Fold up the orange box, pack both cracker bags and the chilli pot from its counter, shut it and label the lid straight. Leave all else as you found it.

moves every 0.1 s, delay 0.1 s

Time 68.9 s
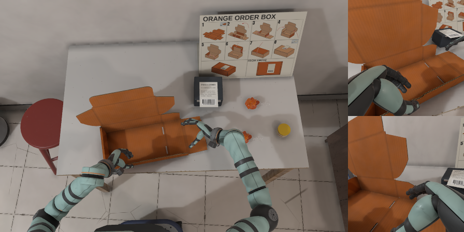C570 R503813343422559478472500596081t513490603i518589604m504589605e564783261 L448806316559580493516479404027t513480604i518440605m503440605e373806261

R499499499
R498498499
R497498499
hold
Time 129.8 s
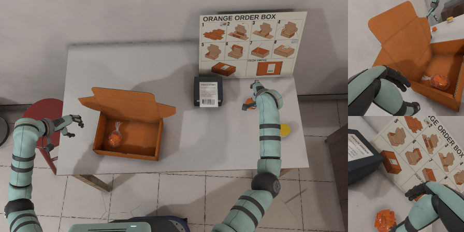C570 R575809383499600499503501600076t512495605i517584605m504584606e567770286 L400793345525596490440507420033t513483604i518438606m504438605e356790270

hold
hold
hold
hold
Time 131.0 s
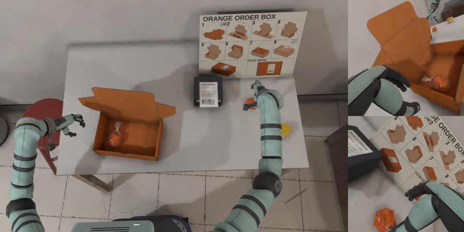C570 R573813382500600500503500600076t512495605i517584605m504584606e566772286 L399793344526596490440508420033t513483604i518438606m504438605e356790270

R499528499
R499526498
R499524498
R499514498
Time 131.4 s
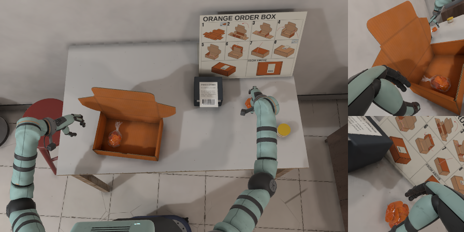C570 R573826382500600500503500600076t512495605i517584605m504584606e563776286 L399793344526596490440508420033t513483604i518438606m504438605e356790270

hold
R500498499
R500498499t500502500i500498500m500498500
Rt500507500i500492500m500492500
Rt500511500i500489500m500489500
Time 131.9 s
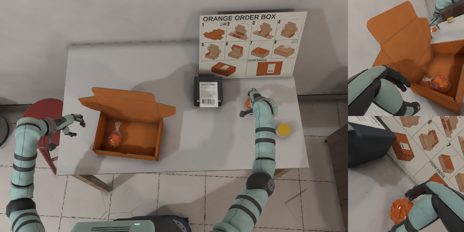C570 R573827382500600500503500600071t513498605i517581606m504581606e562776286 L399793344526596490440508420033t513483604i518438606m504438605e356790270

Rt500510500i500490500m500489500
Rt500509500i500492500m500495500
Rt500502500i500496500m500495500
Rt500502500i500496500m500496500
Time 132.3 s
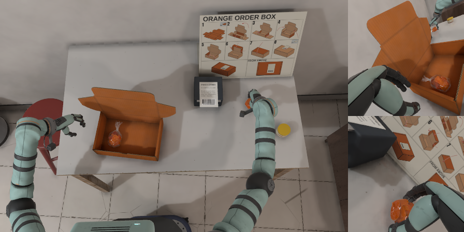C570 R573827382500600500503500600051t513508605i517570606m504572606e562776286 L399793344526596490440508420033t513483604i518438606m504438605e356790270

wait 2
Rt500502500
hold
Rt500503500
Rt500502499i500498499m500498499
Ri500497499
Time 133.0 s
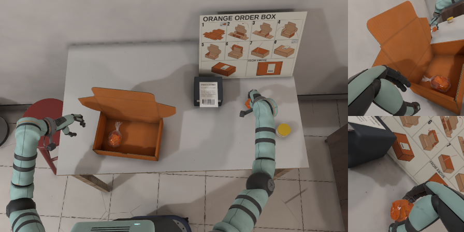C570 R573827382500600500503500600047t513509605i517568605m504569606e562776286 L399793344526596490440508420033t513483604i518438606m504438605e356790270

Rt500503500i500496500m500497500
Rm500497500
Rt500503500i500497500m500497500
Rm500497500
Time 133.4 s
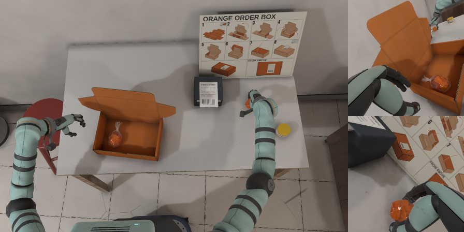C570 R573827382500600500503500600043t513510605i517565605m504566605e562776286 L399793344526596490440508420033t513483604i518438606m504438605e356790270

hold
hold
hold
hold
Rt500501500
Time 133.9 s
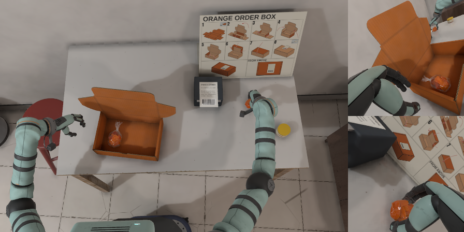C570 R573827382500600500503500600041t513511604i517564605m504564605e562776286 L399793344526596490440508420033t513483604i518438606m504438605e356790270

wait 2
R498480498
R496465496
R486467490500496500500
R474476482500492500500
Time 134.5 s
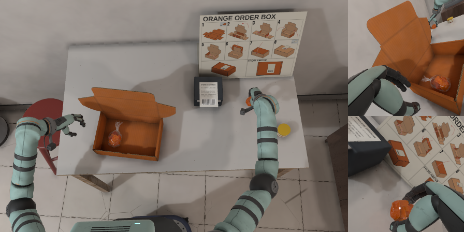C570 R570817380500600500501500600041t513511604i517564605m504564605e566775284 L399793344526596490440508420033t513483604i518438606m504438605e356790270

R461483475500489500500
R452487469500486500500
R449488467500485501500
R449487467499485501500
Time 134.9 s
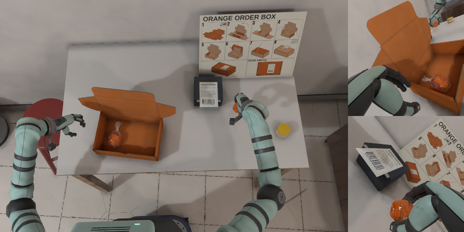C570 R551811368501600501482499598041t513511604i517564605m504564605e572779274 L399793344526596490440508420033t513483604i518438606m504438605e356790270

R448488467499485501500
R448488467499485501500
R448488466499485501500
R449488466499485501500
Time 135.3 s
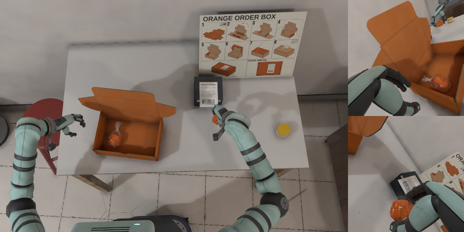C570 R526805352501600501458500591041t513511604i517564605m504564605e573780271 L399793344526596490440508420033t513483604i518438606m504438605e356790270

R449487467499485501500
R448487468499484501500
R447487471499484501500e486503515
R446487476500483501500e480504521
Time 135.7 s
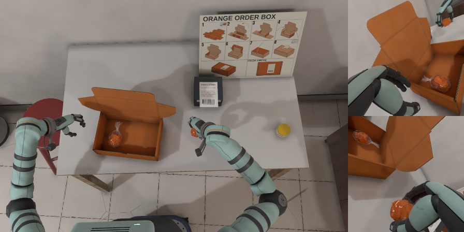C570 R506801341501600500441500581041t513511604i517564605m504564605e571780274 L399793344526596490440508420033t513483604i518438606m504438605e356790270

R443487487500481500500e472502529
R440488497499479500500e464499536
R439491502499477501500e458499535
R439496502500477501500e454501531
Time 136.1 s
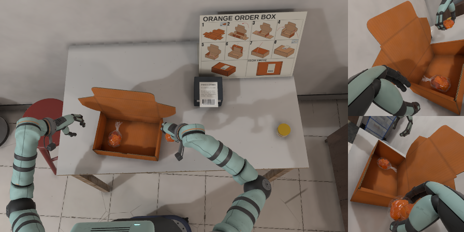C570 R480797338501600500419501559041t513511604i517564605m504564605e556780288 L399793344526596490440508420033t513483604i518438606m504438605e356790270

R439500502500478501500e451501526
R440504502500478501500e449500522
R440508502500478501500e446500517
R445512501501480501500
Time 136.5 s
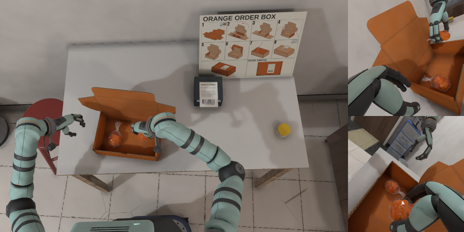C570 R454799340501600499404501529041t513511604i517564605m504564605e534780299 L398793344526596490440508420033t513483604i518438606m504438605e356790270

R466508500501487501500
R489502500
hold
hold
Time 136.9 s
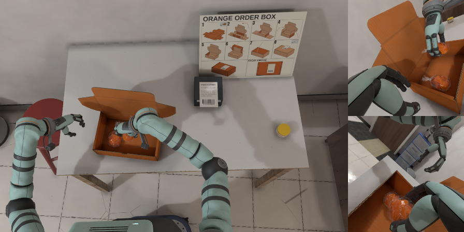C570 R445801340500600500402500517041t513511604i517564605m504564605e526780300 L398793344526596490440508420033t513483604i518438606m504438605e356790270

hold
R500499499
hold
R501499500
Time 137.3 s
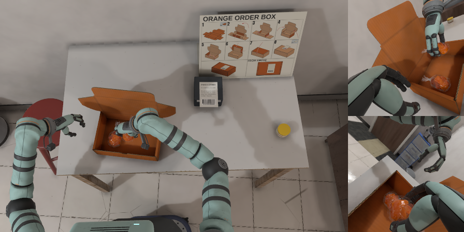C570 R445801340500600500402500518041t513511604i517564605m504564605e526780300 L398793344526596490440508420033t513483604i518438606m504438605e356790270

hold
hold
hold
R501515498
R502531498
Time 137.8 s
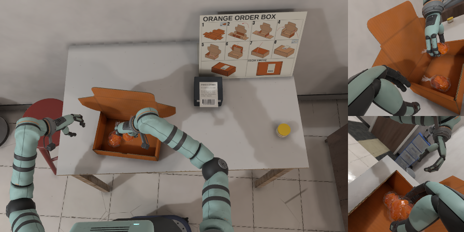C570 R445802341500600500402500518041t513511604i517564605m504564605e526781299 L398793344526596490440508420033t513483604i518438606m504438605e356790270

R502534499
R502532499
R502527499
R501521499
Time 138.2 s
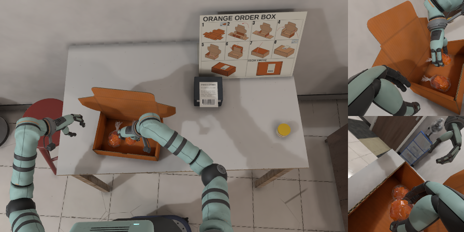C570 R446818340500600500402500518041t513511604i517564605m504564605e525788294 L398793344526596490440508420033t513483604i518438606m504438605e356790270

R500518499
R501517498
R501510499t500498500i500503500m500503500
R501502499t500492500i501510501m500510500
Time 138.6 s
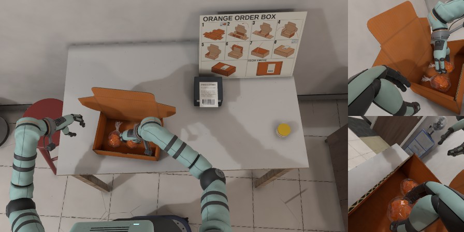C570 R445826340500600500402500518041t513511604i517564605m504564605e524791292 L398793344526596490440508420033t513483604i518438606m504438605e356790270

Rt500489500i500514500m500514500
Ri500512500m500512500
hold
hold
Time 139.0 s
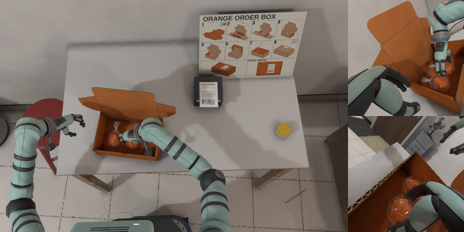C570 R445827340500600500402500518064t513501605i517578605m504578606e524791292 L398793344526596490440508420033t513483604i518438606m504438605e356790270

hold
hold
hold
hold
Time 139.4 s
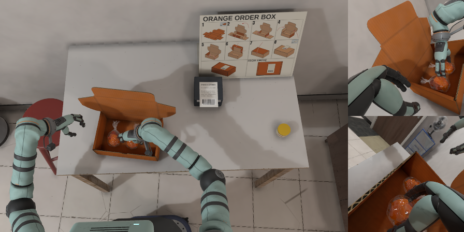C570 R445826340500600500402500518067t513500604i517579605m504579605e524791292 L398793344526596490440508420033t513483604i518438606m504438605e356790270

hold
R501498499
hold
hold
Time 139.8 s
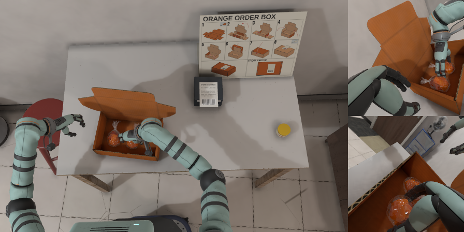C570 R445826340500600500402500518067t513499604i517579605m504579605e524791292 L398793344526596490440508420033t513483604i518438606m504438605e356790270

R501477499
R501456499500501500500
R502448499e503481515
R506450499500502500500t500497500i500503500m500503500
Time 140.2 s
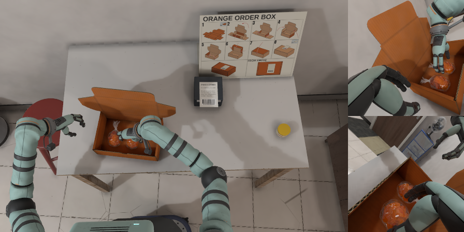C570 R446814340500600500402500519067t513499604i517579605m504579605e526785296 L398793344526596490440508420033t513483604i518438606m504438605e356790270

R522464498500509500500t500493500i500507500m500507500
R540480497501518501500
R556490496501524501500e547506482
R565495495501528501500e551507475
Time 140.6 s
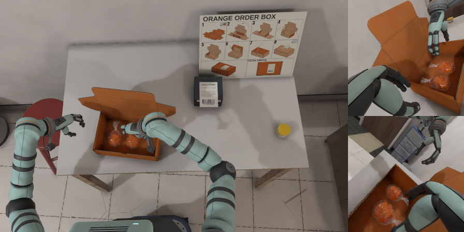C570 R458801340499600502407499537080t513493604i518586605m504585606e541783294 L398793344526596490440508420033t513483604i518438606m504438605e356790270

R567497495500530501500e551504470
R567498495500531500500e547501468
R567498496501531500500e543498467
R567498497501529500500e540496466
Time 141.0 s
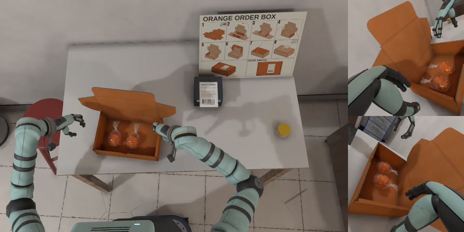C570 R487800338499600503433497574081t513493604i518586605m504586605e563784280 L399793344526596490440508420033t513483604i518438606m504438605e356790270

R567500501501525500500e535493466
R568503505500521500500e531492466
R568504507500519500500e526491468
R567504508500517499500e521492470
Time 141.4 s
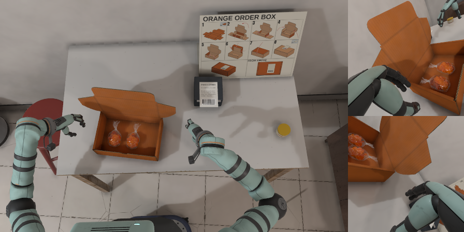C570 R516801339499600504463495593081t513493604i518586605m504586605e577781264 L399793344526596490440508420033t513483604i518438606m504438605e356790270

R567504509501517499500
R567504509501517500500
R567504508501517500500
R567504508501517499500e508496484
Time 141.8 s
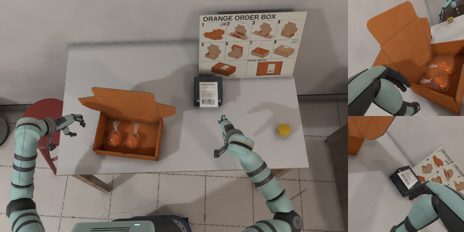C570 R545803343500600505488495599081t513493604i518586605m504586605e584777253 L399793344526596490440508420033t513483604i518438606m504438605e356790270

R567505509501518499500e504498489
R567505509501518500500e503498494
R568504508501517500500e502497498
R568505508500517499500e500498503
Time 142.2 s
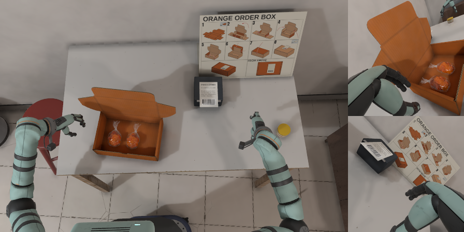C570 R574805347501600506514494599081t513493604i518586605m504586605e586775249 L399793344526596490440508420033t513483604i518438606m504438605e356790270

R567504508500517499500
R562504507501516499500
R539502504501510499500
R514501500500504499500
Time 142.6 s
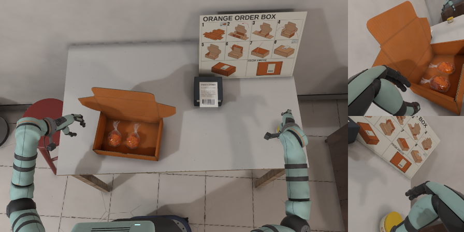C570 R602807351502600507537493593081t513493604i518586605m504586605e585773253 L399793344526596490440508420033t513483604i518438606m504438605e356790270

hold
hold
hold
hold
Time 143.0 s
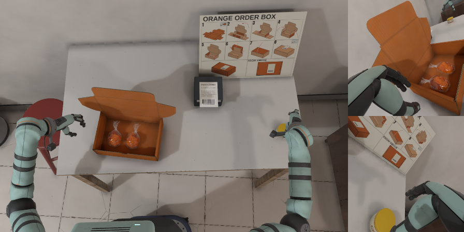C570 R603807351503600506537493592081t513493604i518586605m504586605e585773253 L399793344526596490440508420033t513483604i518438606m504438605e356790270

R499498499
R498498499
hold
hold
hold
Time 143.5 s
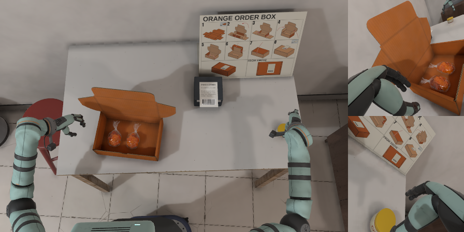C570 R602807351503600506537493592081t513493604i518586605m504586605e585773253 L399793344526596490440508420033t513483604i518438606m504438605e356790270

R500511499
R500523500
R500527499
R500526499
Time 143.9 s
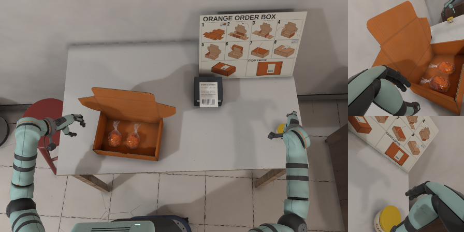C570 R603816351502600506537493592081t513493604i518586605m504586605e583777253 L399793344526596490440508420033t513483604i518438606m504438605e356790270

R499525499
R499522499
R499512499
R499503499
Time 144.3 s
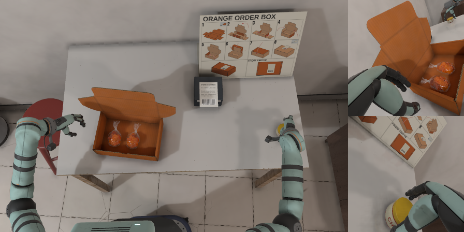C570 R603825351503600506537493592081t513493604i518586605m504586605e581781253 L399793344526596490440508420033t513483604i518438606m504438605e356790270

hold
Rt500504500i500499500m500498500
Rt500506500i500496500m500496500
Rm500496500
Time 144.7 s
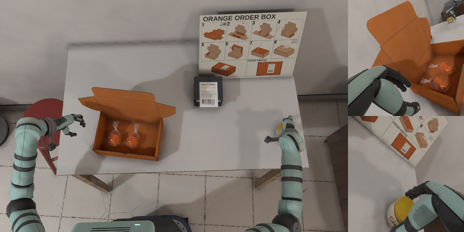C570 R602825351503600506537493592074t513497604i517583606m504583605e581781253 L399793344526596490440508420033t513483604i518438606m504438605e356790270

Rt500505500i500496500m500495500
Rt500505500i500496500m500495500
Rt500506500i500495500m500495500
Rt500505500i500496500m500495500
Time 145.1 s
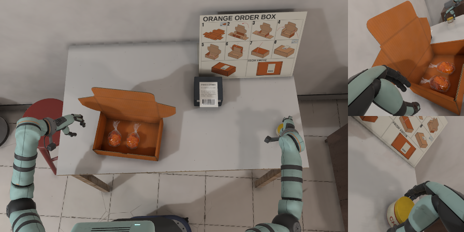C570 R602825351503600506537493592064t513502604i517579605m504578605e581781253 L399793344526596490440508420033t513483604i518438606m504438605e356790270

Rt500506500i500496500m500495500
Rt500505500i500496500m500495500
Rt500505500i500496500m500495500
Rt500505500i500496500m500495500
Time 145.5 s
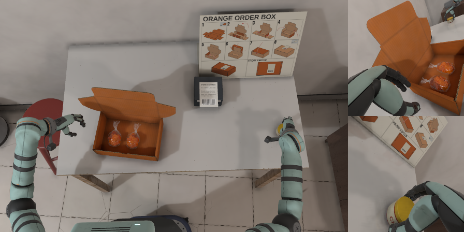C570 R602825351503600506537493592053t513508604i517574605m504572605e581781253 L399793344526596490440508420033t513483604i518438606m504438605e356790270

Rt500504500i500495500m500495500
Rt500504500i500495500m500495500
Rt500499500i500495500m499500500
Ri500495500m500501500
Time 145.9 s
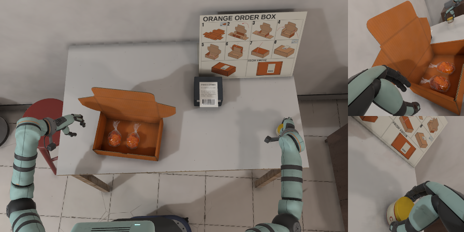C570 R602825351503600506537493592047t513510604i517568605m503569606e581781253 L399793344526596490440508420033t513483604i518438606m504438605e356790270

Rt500501500i501500500m500499500
Rt500506500i500498500m500497500
Rt500511499i500496499m500496499
Rt501512499i500494499m500496499
Ri500494499
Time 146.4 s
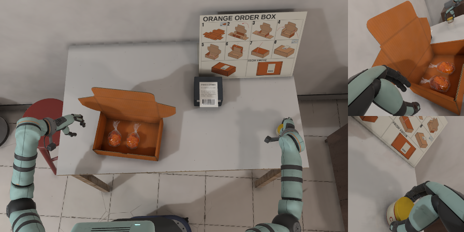C570 R602825351503600506537493592044t513511604i518567605m503569605e581781253 L399793344526596490440508420033t513483604i518438606m504438605e356790270

Rt501511498i500493499m500494499
hold
hold
Rt500511499m500495499
hold
